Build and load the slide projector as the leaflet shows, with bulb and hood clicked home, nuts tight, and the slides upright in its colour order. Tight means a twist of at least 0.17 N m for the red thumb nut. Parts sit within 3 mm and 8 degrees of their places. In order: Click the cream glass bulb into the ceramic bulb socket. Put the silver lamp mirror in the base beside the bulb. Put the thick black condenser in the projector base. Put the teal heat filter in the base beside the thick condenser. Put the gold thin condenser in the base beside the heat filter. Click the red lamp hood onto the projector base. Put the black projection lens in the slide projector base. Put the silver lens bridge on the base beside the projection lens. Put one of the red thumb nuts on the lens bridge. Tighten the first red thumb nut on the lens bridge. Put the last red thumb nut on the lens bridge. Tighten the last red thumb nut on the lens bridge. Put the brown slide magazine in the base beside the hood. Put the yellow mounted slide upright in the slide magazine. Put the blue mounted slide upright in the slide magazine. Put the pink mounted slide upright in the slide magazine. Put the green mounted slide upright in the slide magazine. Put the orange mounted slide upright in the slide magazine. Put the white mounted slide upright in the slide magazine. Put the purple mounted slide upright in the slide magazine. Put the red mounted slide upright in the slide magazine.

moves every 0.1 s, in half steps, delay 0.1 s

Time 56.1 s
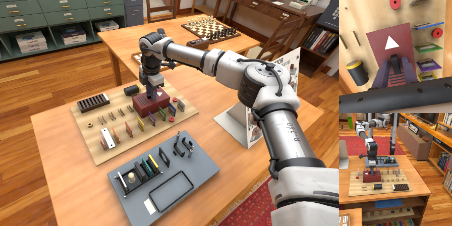C548 R488626384500600500558500419029e556557325

hold
hold
hold
hold
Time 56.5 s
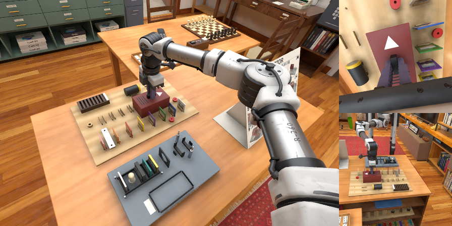C548 R488626384500600500558500419013e556557325

hold
R501486498
R501468498
R500448497
R498432493
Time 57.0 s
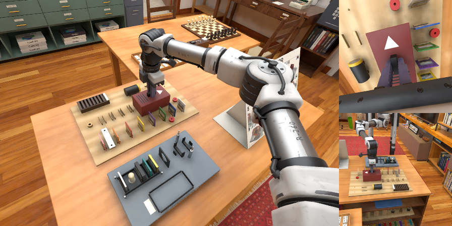C548 R489621384500600500558500419013e557555325

R495418481
R494412467
R492414447
R487424430
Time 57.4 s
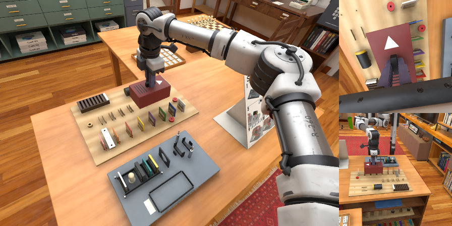C548 R487604379500600501558501419013e559546324

R483444416
R482460405
R481476397
R481488394499502502500
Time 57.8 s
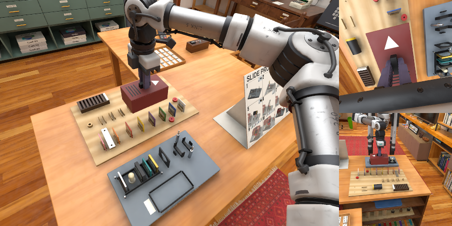C548 R484592360500600501559501419013e565538321

R487498393
R494504394e521498494
R501506392
R508508393
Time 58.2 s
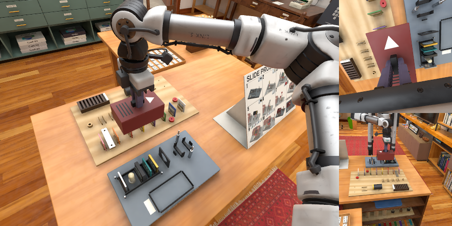C548 R482592337500600501558501419013e570535319

R511512392
R514516395
R514528401
R513542412
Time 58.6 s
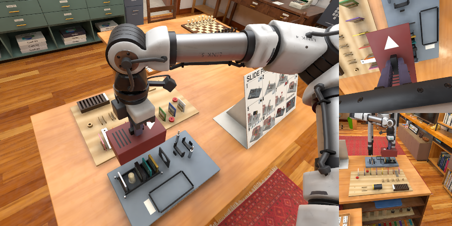C548 R484596314500600501558501419013e575533317

R508556437
R504562464
R501560486
R501550496
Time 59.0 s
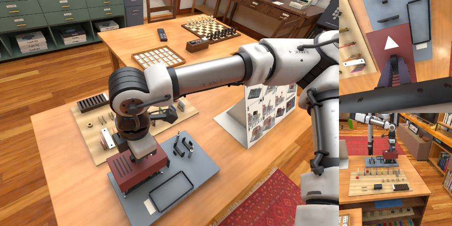C548 R486608302500600500558500418013e575536318

R501536498499498502500
R498524499
R500512500500500500500
hold
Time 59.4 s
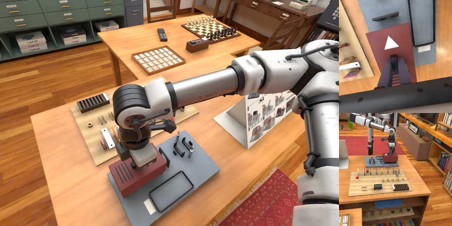C548 R486615302499600500558500419013e574541319

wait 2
R500500500
R498506499
R498508499
R500508500
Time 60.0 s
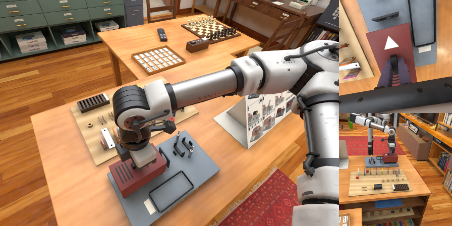C548 R486616302499600500558500419013e574541319

R500510500
R500510500
R500510500
R500508500
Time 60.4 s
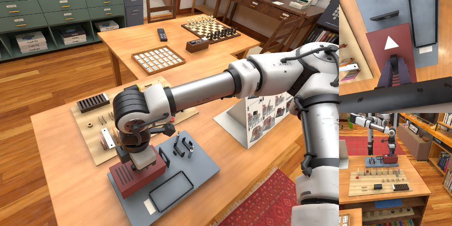C548 R486619302500600500558500419013e573542320

R500508500
R500510500
R500510500
R500508500
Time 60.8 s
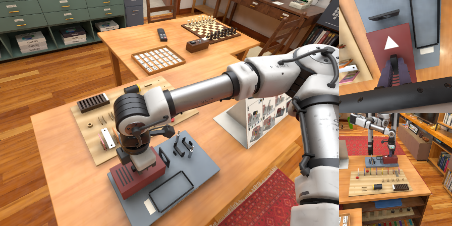C548 R485621302499600500558500419013e573544320

R500508500
R500510500
R500510500
hold
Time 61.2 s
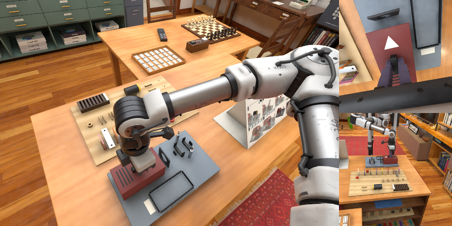C548 R485622302500600500558500419013e572544320

hold
R499500502
hold
hold
hold
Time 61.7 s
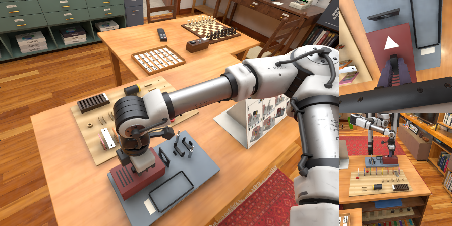C548 R485622302500600500558500419013e572544320

R500500500
hold
hold
hold
R500500500500500500514
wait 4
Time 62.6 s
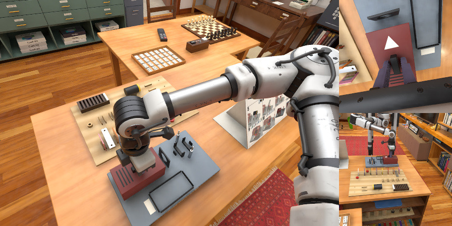C548 R485622302500600500558500419027e572544320

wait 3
R500494500
R500484500
R502468501
R502456501
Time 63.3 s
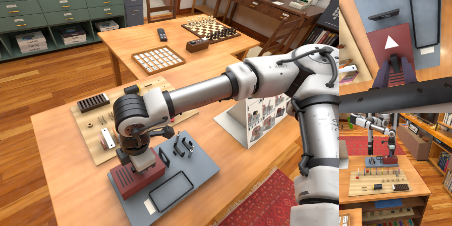C548 R485620302500600500558500419027e573543320

R500454500
R500460500
hold
R500500500
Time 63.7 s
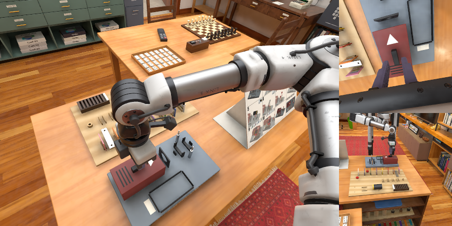C548 R486611302499600500558501419027e574538319

hold
hold
hold
B501502499
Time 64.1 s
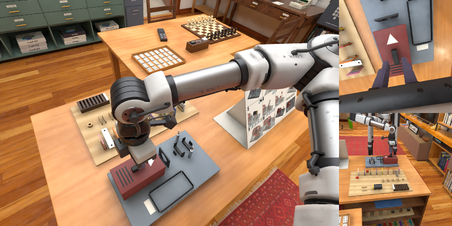C548 R486611302500600500558500419027e574538319

B504508494
B509516488
B514524483
B518531479
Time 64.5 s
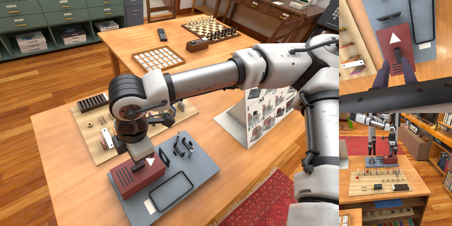C548 R483611304499600500556501417027e573538319

B520535475
B520536474
B520535474
B519533476
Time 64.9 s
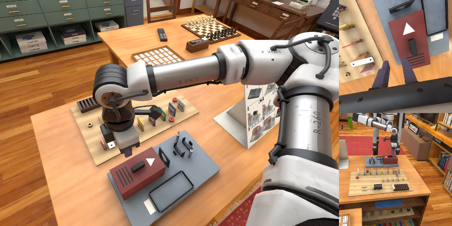C548 R475611311500600500550500413027e566538319

B516528480
B512521485
B507513491
hold
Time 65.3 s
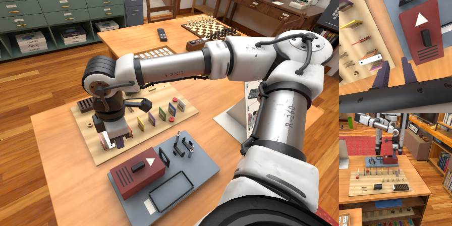C548 R469611317500600500545500411027e560538320

hold
R502498501 B500500500
R500490504500506500500
R497482512500512500540
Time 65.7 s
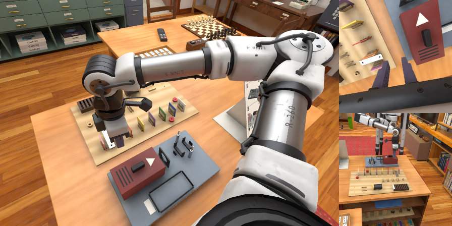C548 R470610318500600500544500410027e559538320

R498478527500516500540
R499482546500522500540
R497492565500530500540
R495502576500534500540
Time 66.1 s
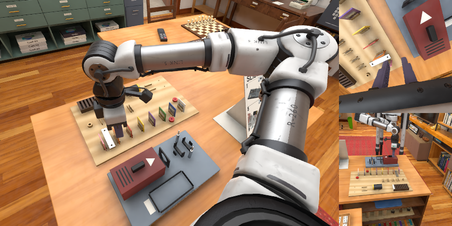C548 R469606325499600500531500405031e559536319

R494508582500536500540
R494510585500536500533
R494512585500536500500
R494512585503538499500
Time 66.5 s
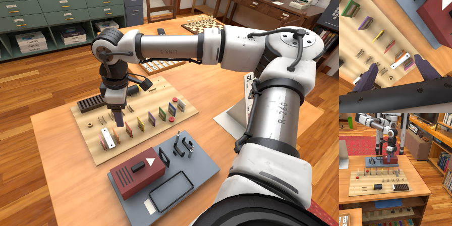C548 R468608343499600499504499400086e556538321

R494512585503538499500
R493510584502536501500
R494512585502536501500
R494512585502538501500
